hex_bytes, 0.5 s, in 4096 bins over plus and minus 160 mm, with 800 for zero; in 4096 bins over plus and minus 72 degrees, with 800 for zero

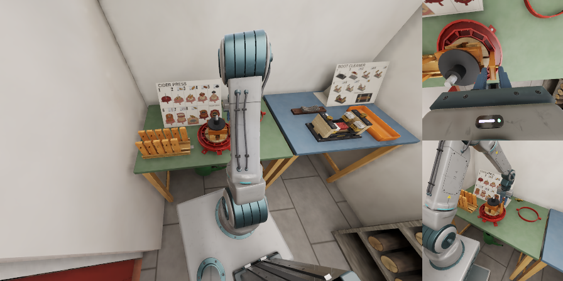R 117 571 590, 0 100 0, 99 0 12, 25. Base. Camera 763, 0 80 60, 100 0 0

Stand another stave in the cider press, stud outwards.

7D75434EC802805A35B5B800800800
